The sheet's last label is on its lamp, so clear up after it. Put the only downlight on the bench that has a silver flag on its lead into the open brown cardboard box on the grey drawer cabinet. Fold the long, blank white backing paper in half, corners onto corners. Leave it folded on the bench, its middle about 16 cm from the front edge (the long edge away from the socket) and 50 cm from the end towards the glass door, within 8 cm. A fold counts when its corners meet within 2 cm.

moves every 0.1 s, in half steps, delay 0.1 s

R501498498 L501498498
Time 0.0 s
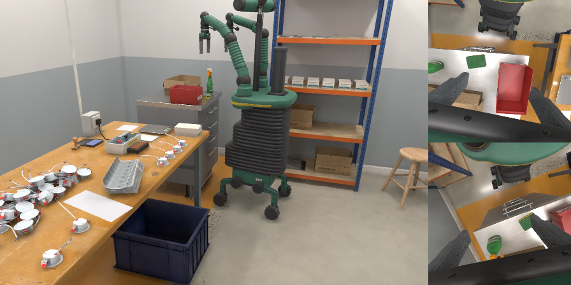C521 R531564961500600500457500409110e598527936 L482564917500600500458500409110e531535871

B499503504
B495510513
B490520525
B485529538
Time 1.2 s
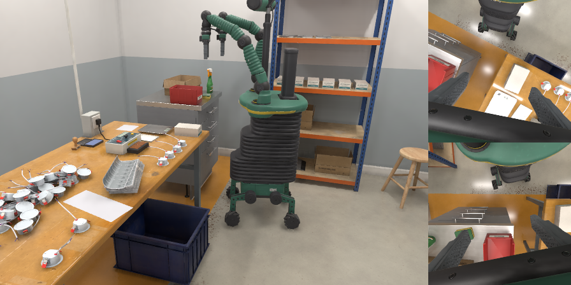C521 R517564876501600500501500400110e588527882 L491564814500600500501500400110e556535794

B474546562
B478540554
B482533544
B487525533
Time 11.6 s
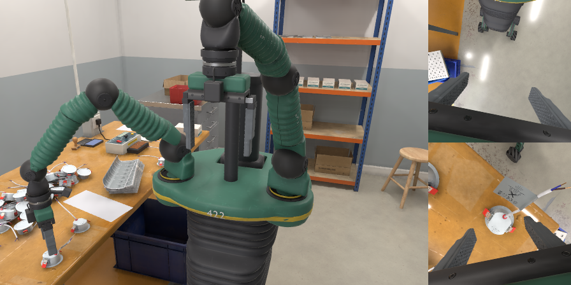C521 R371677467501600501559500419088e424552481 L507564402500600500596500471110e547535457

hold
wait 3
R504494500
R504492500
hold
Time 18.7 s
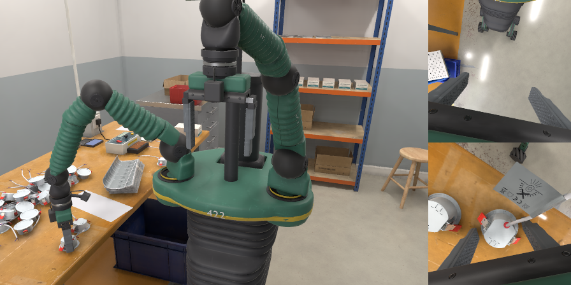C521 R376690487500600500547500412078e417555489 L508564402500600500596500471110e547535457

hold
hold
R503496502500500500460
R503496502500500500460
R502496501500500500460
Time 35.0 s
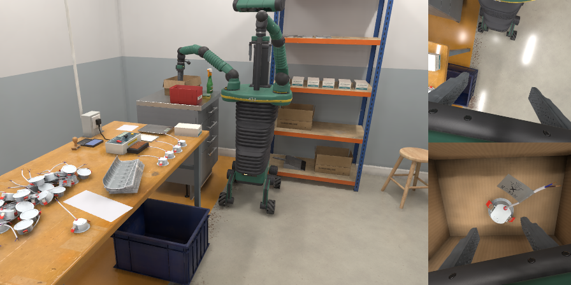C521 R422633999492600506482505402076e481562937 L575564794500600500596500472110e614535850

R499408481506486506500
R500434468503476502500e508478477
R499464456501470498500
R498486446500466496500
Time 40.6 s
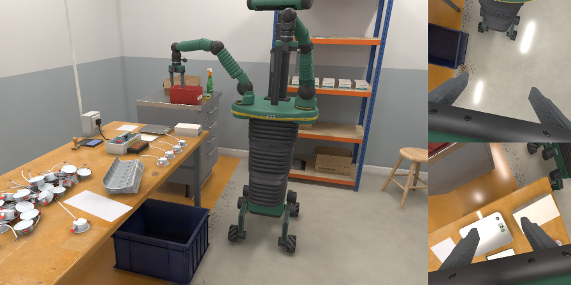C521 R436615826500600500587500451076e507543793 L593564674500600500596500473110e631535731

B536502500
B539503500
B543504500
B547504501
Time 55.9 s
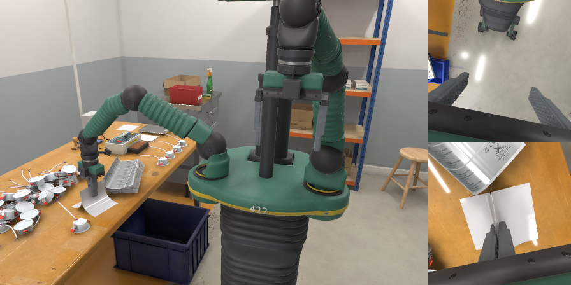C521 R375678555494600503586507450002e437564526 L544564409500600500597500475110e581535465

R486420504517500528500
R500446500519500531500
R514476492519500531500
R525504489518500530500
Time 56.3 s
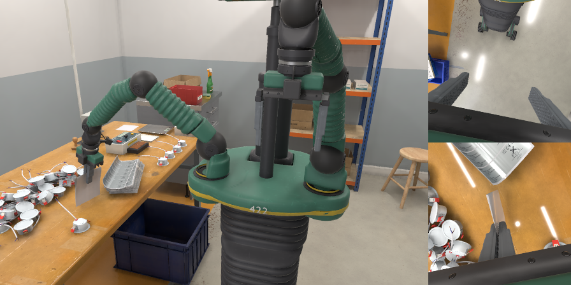C521 R371662555474595515583530452002e447551520 L544564409500600500597500475110e581535465

R526528489512500520500
R521550496
R514564499
R513568501499500497500
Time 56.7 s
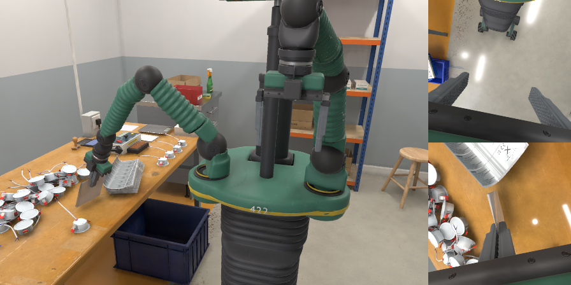C521 R376668553461589523577546455002e450548516 L544564408500600500597500475110e581535465

R513560501
R512546500498500499500
R510528499
hold
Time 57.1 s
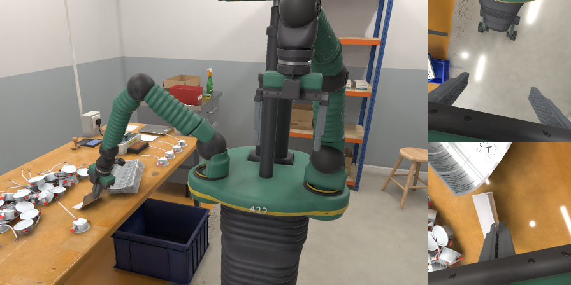C521 R378681553462590523578544455002e444554518 L544564409500600500597500475110e581535465

hold
hold
hold
R502496501500500500540
R502496501500500500540
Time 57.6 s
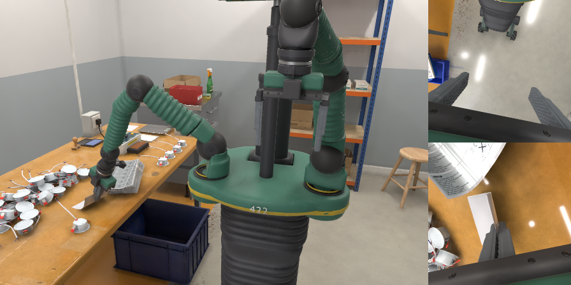C521 R379683552462590522578544455002e443555519 L544564409500600500597500475110e581535465

R502496501500500500540
R502496501500500500540
R502498501500500500540
R502498501500500500540
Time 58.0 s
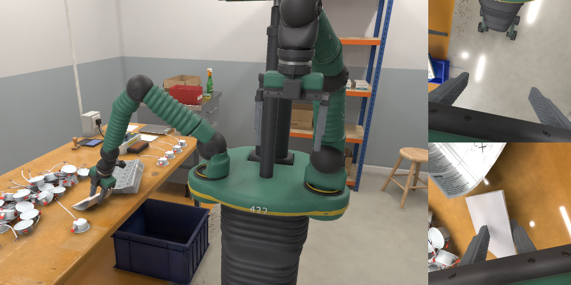C521 R379682552462590523578544455046e443555519 L544564409500600500597500475110e581535465

R502496501499500502535
hold
hold
hold
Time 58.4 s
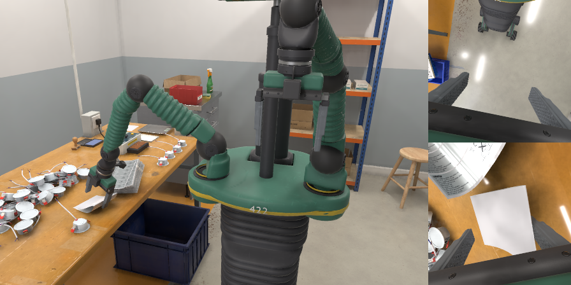C521 R378683552462590522577544455096e443555519 L544564409500600500597500475110e581535465

R503498502499500497500
R503498502496500491500
R502498501490500485500
R504498500485500478500e490512513
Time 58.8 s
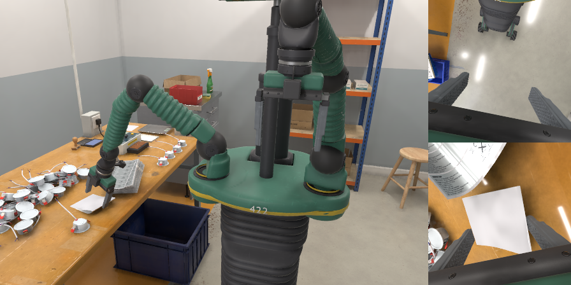C521 R379683552464591521579542455096e443555520 L544564409500600500597500475110e581535465

R504496500483500472500
R504482497482498470500
R504462500483500472500
R503434502488500480500
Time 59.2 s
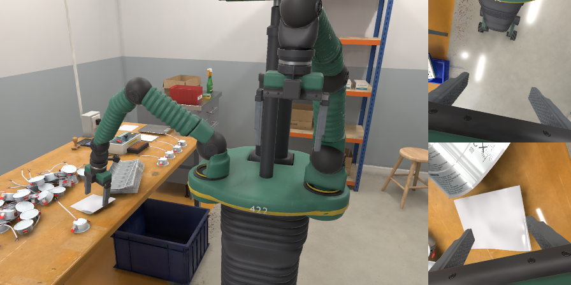C521 R379682552482598511585521451096e441558522 L544564409500600500597500475110e581535465

R501408503493500487500
R501394503494500490500
R501392503493500492500
R501398503493500492500
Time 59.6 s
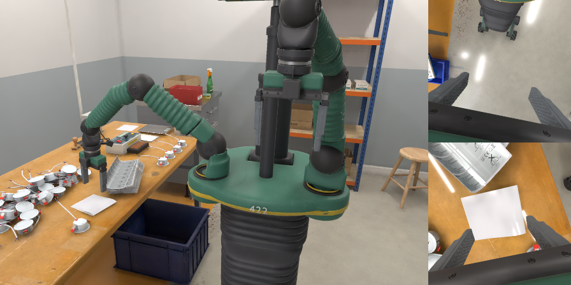C521 R379665552494600504586508450096e444554523 L544564409500600500597500475110e581535465

R501408503496500491500
R501430503497500494500
R499454502497500496500
R501476503
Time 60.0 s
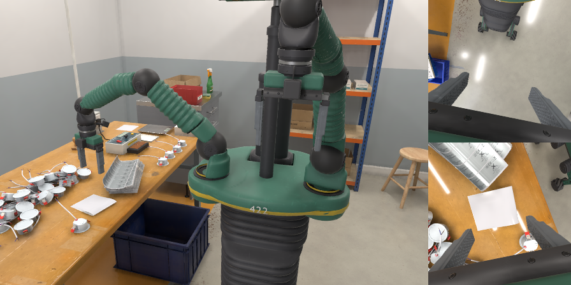C521 R379647552499600501587501450096e448551524 L544564409500600500597500475110e581535465

hold
hold
hold
hold
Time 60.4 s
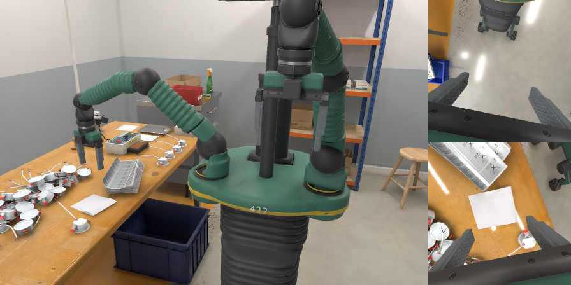C521 R379644553500600500587500450096e448551524 L544564409500600500597500475110e581535465

hold
hold
hold
hold
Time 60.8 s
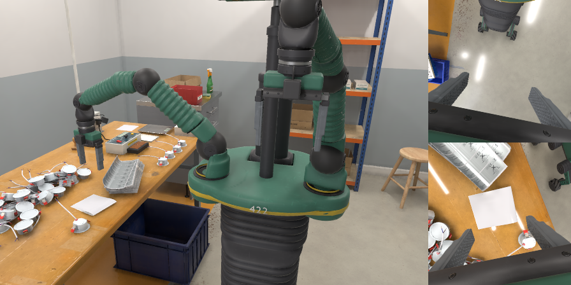C521 R379644553500600500587500450096e448551524 L544564409500600500597500475110e581535465

hold
hold
hold
hold
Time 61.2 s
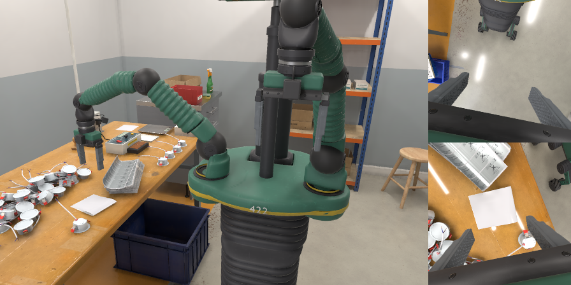C521 R379644553500600500587500450096e448551524 L544564409500600500597500475110e581535465

done
